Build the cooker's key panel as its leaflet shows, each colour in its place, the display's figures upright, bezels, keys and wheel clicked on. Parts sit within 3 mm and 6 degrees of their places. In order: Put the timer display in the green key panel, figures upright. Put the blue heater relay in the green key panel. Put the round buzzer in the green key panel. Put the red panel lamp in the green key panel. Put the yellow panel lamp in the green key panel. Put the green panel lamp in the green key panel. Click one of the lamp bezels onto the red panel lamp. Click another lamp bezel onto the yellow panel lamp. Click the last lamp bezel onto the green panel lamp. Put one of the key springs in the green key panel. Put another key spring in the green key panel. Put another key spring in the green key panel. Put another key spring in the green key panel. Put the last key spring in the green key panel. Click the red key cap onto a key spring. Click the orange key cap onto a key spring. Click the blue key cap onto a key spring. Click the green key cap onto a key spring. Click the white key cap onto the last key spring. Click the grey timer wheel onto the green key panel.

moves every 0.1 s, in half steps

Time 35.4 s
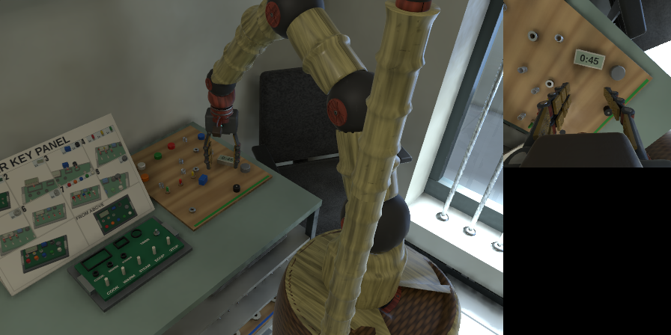C539 R483721530499600500600501495064e524579466

R504498515500464500500
R504498515500462500500
R504498515500462500500
R505496514501462502500
R504496512501462502500
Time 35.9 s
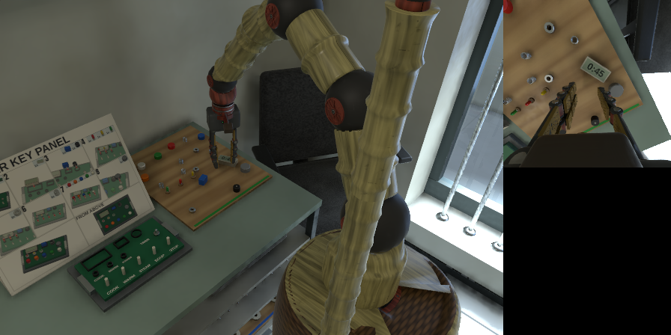C539 R484721534500600499596501526043e524580468

R503496513502462499500
R504496515502464499500
R504496515500464500500
R504496515500462500500
R504496515500462500500
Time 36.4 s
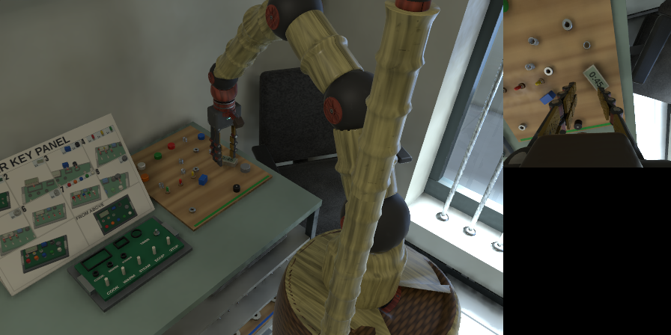C539 R485721539500600500579500561043e524582470

R504496515501462502500
R504498512501464502500
R504498512500464500500
R503498513500464500500
R503496513500466500500
